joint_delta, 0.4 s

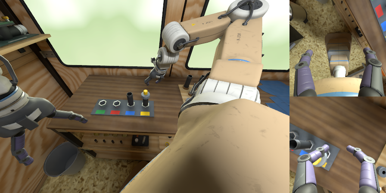R joints -7 112 12 137 -71 -11 -97, 337 -480 172, 40 -22 -89, -49 -87 -1, 45, tips 0 -31 146, 0 30 147. L joints 135 -11 -107 81 -71 45 -86, 347 -2 253, 0 0 -100, 0 -100 0, 126, tips 0 75 146, 0 -74 147. Torso joints 430. Base. Head -52 45. Camera 77 -67 541, 43 -55 -71, -79 -62 0

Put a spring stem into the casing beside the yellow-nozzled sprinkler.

R862554079483548519444500t500500500i500500500 L501500499499499501499500 B500500500
